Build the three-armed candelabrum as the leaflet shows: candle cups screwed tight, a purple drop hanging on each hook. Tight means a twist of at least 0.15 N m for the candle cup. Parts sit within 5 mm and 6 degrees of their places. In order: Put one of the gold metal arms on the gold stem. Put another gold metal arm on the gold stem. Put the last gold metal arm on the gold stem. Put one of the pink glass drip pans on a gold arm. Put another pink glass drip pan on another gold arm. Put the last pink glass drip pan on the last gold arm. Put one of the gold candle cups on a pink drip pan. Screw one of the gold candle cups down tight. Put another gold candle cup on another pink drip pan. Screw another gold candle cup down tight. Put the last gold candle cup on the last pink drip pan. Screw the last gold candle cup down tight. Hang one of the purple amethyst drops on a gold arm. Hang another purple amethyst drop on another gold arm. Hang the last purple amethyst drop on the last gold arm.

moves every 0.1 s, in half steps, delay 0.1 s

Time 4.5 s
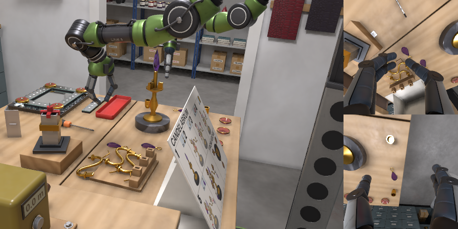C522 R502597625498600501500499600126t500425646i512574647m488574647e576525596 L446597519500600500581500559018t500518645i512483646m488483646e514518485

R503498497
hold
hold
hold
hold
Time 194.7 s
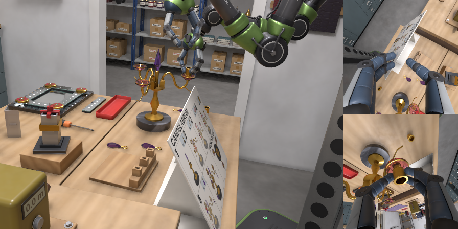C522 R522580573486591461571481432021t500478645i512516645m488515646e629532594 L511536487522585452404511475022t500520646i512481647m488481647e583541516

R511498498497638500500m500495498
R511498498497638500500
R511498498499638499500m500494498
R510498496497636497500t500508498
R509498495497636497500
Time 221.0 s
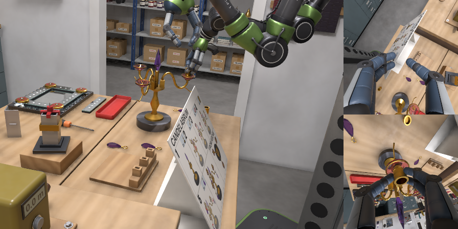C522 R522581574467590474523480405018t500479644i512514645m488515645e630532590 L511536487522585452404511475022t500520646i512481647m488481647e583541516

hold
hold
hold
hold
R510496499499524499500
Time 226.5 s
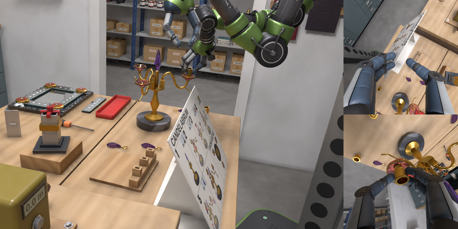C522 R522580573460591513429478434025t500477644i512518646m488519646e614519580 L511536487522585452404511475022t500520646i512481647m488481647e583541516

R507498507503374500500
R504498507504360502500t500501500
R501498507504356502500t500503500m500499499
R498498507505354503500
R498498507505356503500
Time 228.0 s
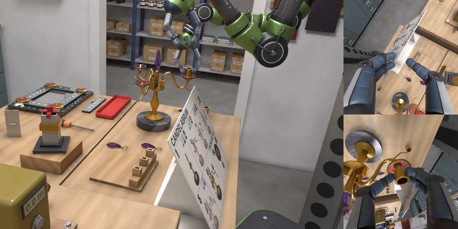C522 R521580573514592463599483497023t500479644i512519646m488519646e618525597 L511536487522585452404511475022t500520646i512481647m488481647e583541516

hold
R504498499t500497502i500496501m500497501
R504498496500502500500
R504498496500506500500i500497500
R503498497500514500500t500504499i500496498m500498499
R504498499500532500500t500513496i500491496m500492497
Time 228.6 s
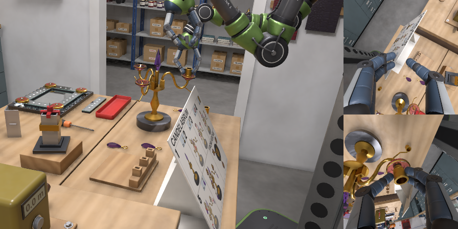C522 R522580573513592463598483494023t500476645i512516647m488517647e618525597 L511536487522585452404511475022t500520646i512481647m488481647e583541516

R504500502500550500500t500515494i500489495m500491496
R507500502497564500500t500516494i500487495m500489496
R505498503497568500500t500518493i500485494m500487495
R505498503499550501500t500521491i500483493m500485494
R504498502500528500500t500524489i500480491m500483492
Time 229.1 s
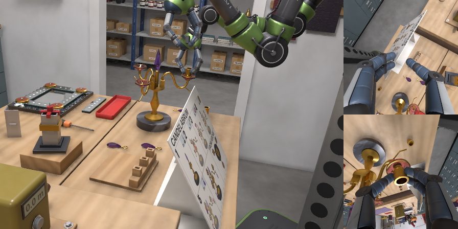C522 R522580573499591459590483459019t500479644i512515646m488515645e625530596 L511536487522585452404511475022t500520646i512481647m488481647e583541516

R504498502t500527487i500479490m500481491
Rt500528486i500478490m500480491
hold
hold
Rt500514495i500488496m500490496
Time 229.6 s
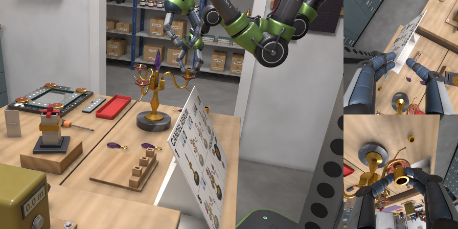C522 R522581573496591460587483453019t500479644i512515646m488515645e625530595 L511536487522585452404511475022t500520646i512481647m488481647e583541516

Rt500499500i500499500m500499500
Rt500498500i500501500m500501500
Rt500498500i500503500m500503500
Rt500498500i500504500m500504500
Rt500498500i500504500m500505500
Rt500498500m500503500
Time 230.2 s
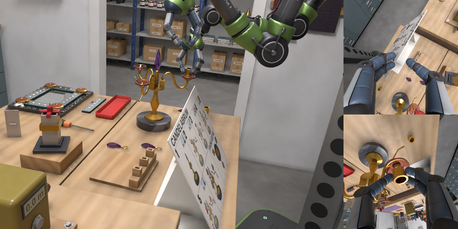C522 R522580573496591460586483453027t500475645i512519646m488519646e626530595 L511536487522585452404511475022t500520646i512481647m488481647e583541516

Ri500503500m500503500
Ri500505500m500505500
Rt500500501m500505501
Rt500500501i500504501m500504501
hold
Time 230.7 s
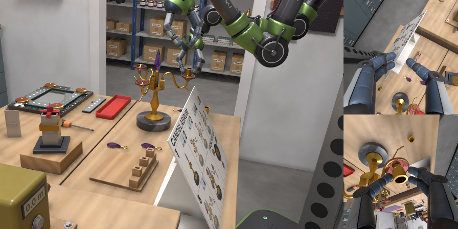C522 R522580573496591460586483453036t500473645i512526647m488525646e626530595 L511536487522585452404511475022t500520646i512481647m488481647e583541516

Rt500499500
Ri500501500m500501500
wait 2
R503490500t500499500i500501500m500502500
R503480500
R503464500m500501500
R503454500
R503450500
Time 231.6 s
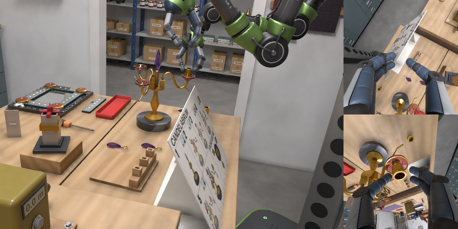C522 R522576573496591460586483453038t500472645i512526647m488527647e625530595 L511536487522585452404511475022t500520646i512481647m488481647e582541516

R504452499
R504466499
hold
R504494502
hold
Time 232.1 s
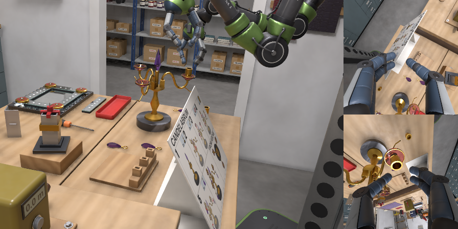C522 R522570573496591460586483453038t500472645i512526647m488527647e625530595 L511536487522585452404511475022t500520646i512481647m488481647e582541516

hold
R501508501t500502500i500498500m500498500
R501518504t500509497i500493498m500493498
R500532506t500504499i500497499m500497499
R500540508t500510497i500491498m500492498
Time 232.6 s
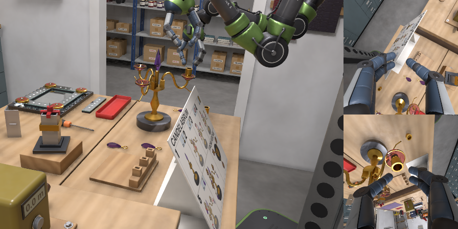C522 R522572573496591460586483453028t500478644i512522646m488523645e625530596 L511536487522585452404511475022t500520646i512481647m488481647e582541516

R500542506t500496502i500503501m500502501
R501536504
R504526502
R503518500
hold
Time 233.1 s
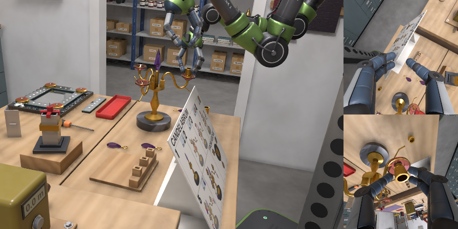C522 R521580574496591460586482453033t500474646i512525646m488524646e625530596 L511536487522585452404511475022t500520646i512481647m488481647e582541516

R503504500
hold
hold
R503500500503500500500t500505500i500494500m500495500
Ri500490500m500491500
Rt500505500i500495500m500496500
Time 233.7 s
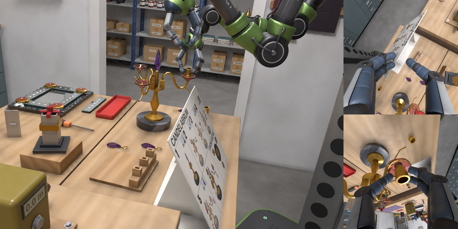C522 R521581574496592461586483453025t500478646i512519647m488520646e625530596 L511536487522585452404511475022t500520646i512481647m488481647e583541516

R503498500500502500500t500505500i500495500m500495500
R503498500500506500500t500505500i500501500m500501500
R503498500500512500500t500506498i500495499m500495499
R504498502500522500500t500517492i500485494m500486494
R504498502500532500500t500527485i500475489m500476489
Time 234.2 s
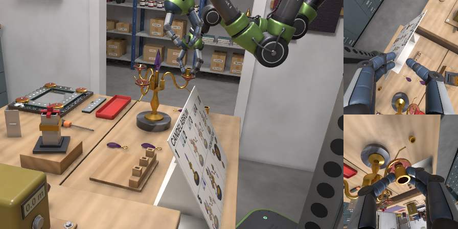C522 R521581574494592461583483448020t500481645i512519647m488518646e625530595 L511536487522585452404511475022t500520646i512481647m488481647e582541516

R506498500499540501500t500529484i500474488m500475489
R506496500499540501500
R506496500499530501500
hold
hold
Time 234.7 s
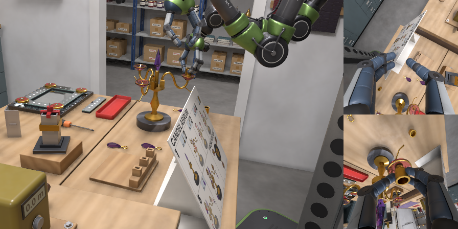C522 R521581574485592463569483430018t500482644i512517646m488517646e628531594 L511536487522585452404511475022t500520646i512481647m488481647e583541516

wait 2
Rt500515494i500487496m500488496
Rt500500499i500499500m500499500
Rt500498500i500501500m500501500
Rt500498500i500503500m500503500
Rt500498500i500504500m500503500
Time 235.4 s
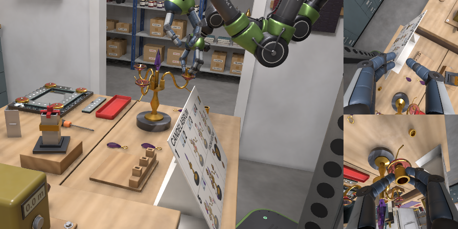C522 R521581574485592463569483430023t500479645i512519646m488519646e628531594 L511536487522585452404511475022t500520646i512481647m488481647e583541516

Rt500494500i500507500m500507500
R503498500t500493500i500507500m500507500
Rt500495501
Rt500497501
hold
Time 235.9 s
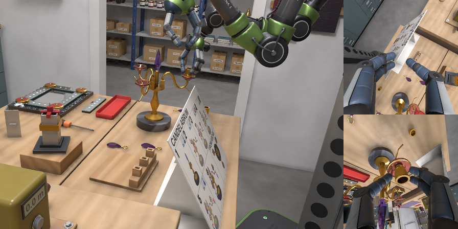C522 R521580574485591463569483429038t500472646i512527646m488527646e628531594 L511536487522585452404511475022t500520646i512481647m488481647e582541516

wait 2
R503494500
R503486500
R503472500
R503458500
R503450500
R503450500
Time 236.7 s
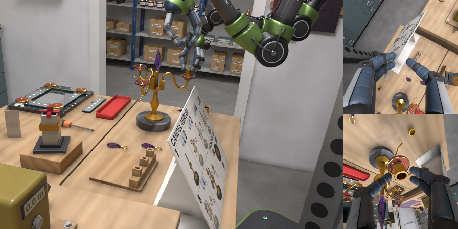C522 R521576574485591463569483429038t500472646i512527646m488527646e627531594 L511536487522585452404511475022t500520646i512481647m488481647e582541516

R504460499
hold
hold
hold
hold
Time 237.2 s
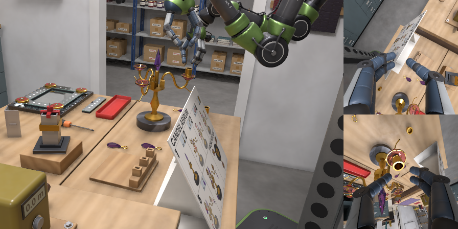C522 R521570574485591463569483429038t500472646i512527646m488527646e627531594 L511536487522585452404511475022t500520646i512481647m488481647e582541516

R512496516507504502500 L510508520503516497500t500508500i500492500m500492500
R522496534512510505500 L516520545507534493500t500510500i500490500m500490500
R537494556521516508500 L527540581512554489500
R544492570523520511500 L537554607518568487500
R551492581528522513500 L543564626521574487500
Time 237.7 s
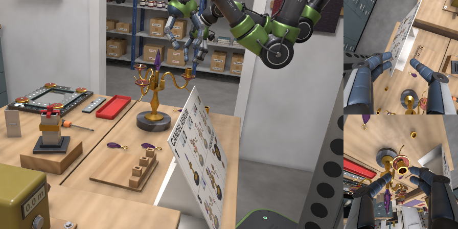C522 R526569584478594475563494422038t500472646i512527646m488527646e633534595 L515543501513587452402518506041t500530646i512472647m488471647e591543517

R552492585526522511500 L547570633523578487500
R549494585526520511500 L547572633523578490500
R548494583522520510500 L548574631522580491500
R548494583521518508500 L548576629523580493500
R549494585517516507500 L551578629522582494500
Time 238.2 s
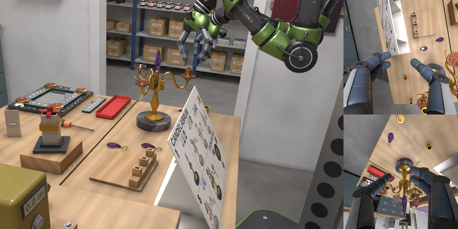C522 R535568600469595493551511415038t500472646i512527646m488527646e645539597 L523557526496592462419520556042t500530646i512471647m488471647e611543513

R551494586515514505500 L553580627521582497500
R549494588512512505500 L555580628520582498500
R549494588511510503500 L557582623518584500500
R548496586508508500500 L557582621518584500500
R548496586508508500500 L556584619517586501500
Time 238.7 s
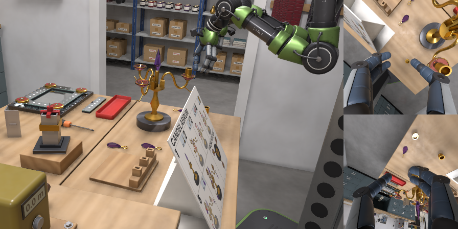C522 R545567619466594504544520412038t500472646i512527646m488527646e655542600 L533574552480596481466512593042t500530646i512471647m488471647e622541505

R546494587 L552584620515584502500
R548496586506508500500 L550586622514584506500
R548494586507508499500 L547586622511584509500
R551496586508508500500 L546588623508586512500
R548492586508508500500 L542588621505586514500
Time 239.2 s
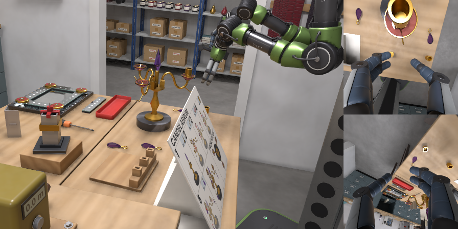C522 R556566639466594511539524411038t500472646i512527646m488527646e662543602 L544593581470595505532505595042t500530646i512471647m488471647e618541502

R548494586510508499500 L536590624499584517500
R548492586510510499500 L533592624495582518500
R549494585511512501500 L528598620491580516500
R549494582511512501500 L525602612489574515500
R542494570513510502500 L518596583491558511500
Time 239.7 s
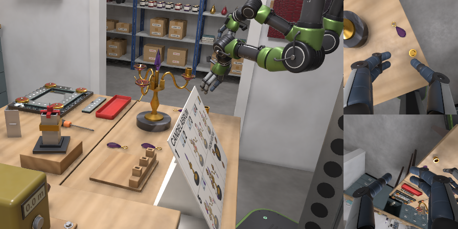C522 R564565655467593519533530410038t500472646i512527646m488527646e667543603 L549612603466592517574515566042t500530646i512471647m488471647e605544513

R533496554511508501500 L514580555493538507500
R520498531508506500500 L507552526
R511498512 L502524509499508501500
hold
hold
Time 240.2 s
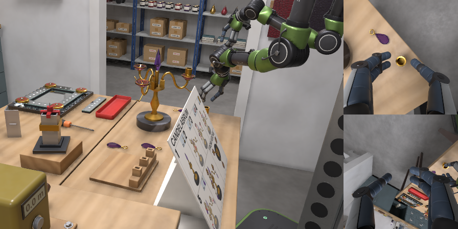C522 R568565663468591525529534411038t500472646i512527646m488527646e669544602 L551622611466592520583520552042t500530646i512471647m488471647e600544520

hold
hold
hold
hold
R500498497
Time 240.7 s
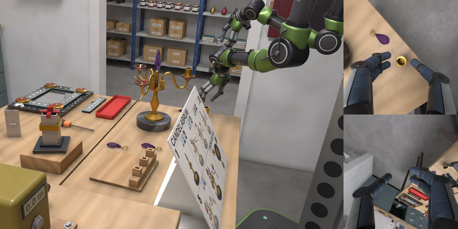C522 R568565663468591525529534411038t500472646i512527646m488527646e669544602 L551622611466592520583519552042t500530646i512471647m488471647e600544521

hold
hold
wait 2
L502514496
L503528492
L503544489
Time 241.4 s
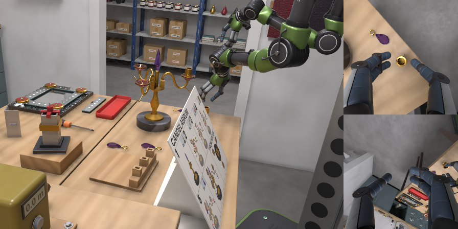C522 R568565663468591525529534411038t500472646i512527646m488527646e669543602 L551624610466592520583519552042t500530646i512471647m488471647e600543521

L502548490
L502548493
L502542496
L501530499
L500518500
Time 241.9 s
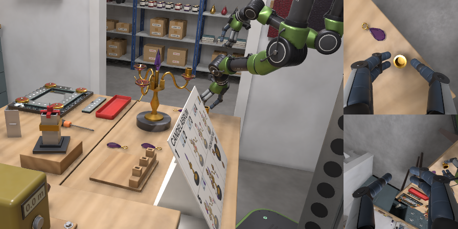C522 R568565663468591525529534411038t500472646i512527646m488527646e669543602 L551633609466592520583519552042t500530646i512471647m488471647e598543523

L500508500
hold
hold
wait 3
Lt500494500i500505500m500506500
hold
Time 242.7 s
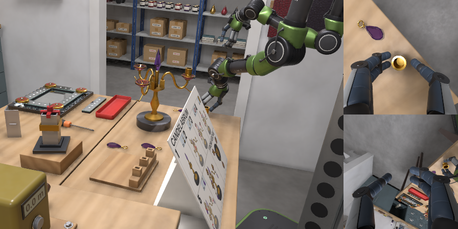C522 R568565663468591525529534411038t500472646i512527646m488527646e669543602 L551635609466592520583519552041t500529646i512472647m488471647e598543524

Lt500494500i500505500m500506500
Lt500494500i500505500m500506500
Lt500494500i500505500m500506500
Lt500494500i500505500m500506500
Lt500494500i500505500m500506500
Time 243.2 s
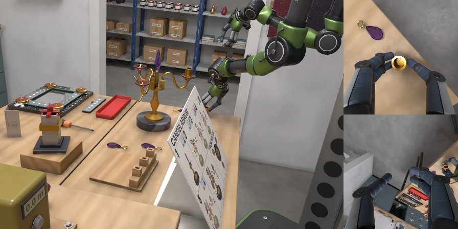C522 R568565663468591525529534411038t500472646i512527646m488527646e669543602 L551635609466592520583519552024t500521646i512479647m488480647e598543524

Lt500499500i500505500m500501500
Lt500497499i500502500m500503499
Lt500493497i500503498m500506497
Lt500490496i500505498m500508497
Lt500492497i500504498m500507498
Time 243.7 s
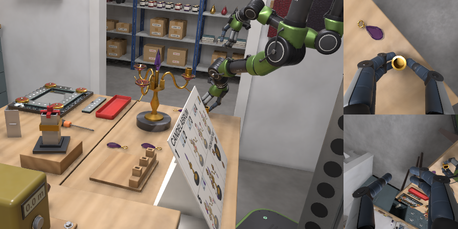C522 R568565663468591525529534411038t500472646i512527646m488527646e669544602 L551635609466592520583519552021t500519646i512481647m488481647e598543524

L501498499t500493498
hold
hold
hold
L500482497500498500500
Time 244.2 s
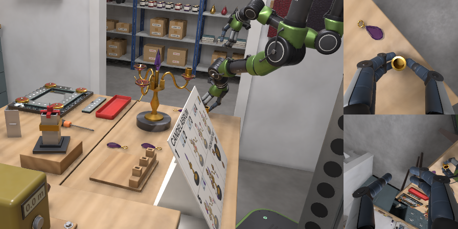C522 R568565663468591525529534411038t500472646i512527646m488527646e669543602 L551635609466592520583519552021t500519646i512481646m488481647e598543524

L496460498501496499500
L479424495504490496500
L456398493509480492500
L423390486515466487500i500504499m500508498
L395396482518452481500t500491497i500505499m500509497
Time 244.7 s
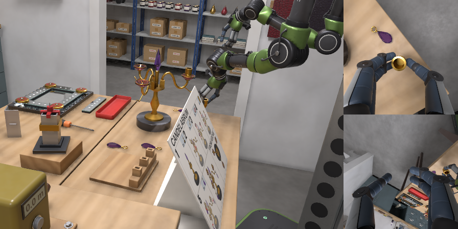C522 R568565663468591525529534411038t500472646i512527646m488527646e669543602 L545620608468592521578514561021t500519646i512481646m488481647e600544520

L374404479520442477500i500506498
L364410480518436478500
L364410477515430481500
L367408477509428486500
L372400478502424493500
